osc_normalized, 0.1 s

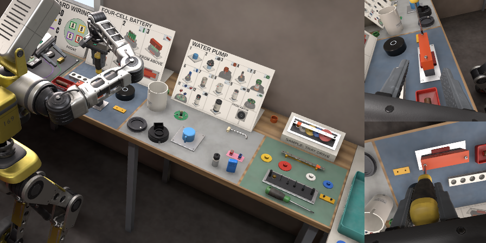R 444 -56 239, 1 0 -100, -11 99 0, 29. L 424 160 166, 5 -91 -42, -92 12 -37, 50. Base. Camera -789 -1109 1381, 67 33 -67, 53 -84 11

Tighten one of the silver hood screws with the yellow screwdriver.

[0.000, 0.000, 0.000, -0.007, 0.001, -0.356, 1.00, 0.000, 0.000, 0.000, 0.000, 0.000, 0.000, 0.09, 0.000, 0.000, 0.000]
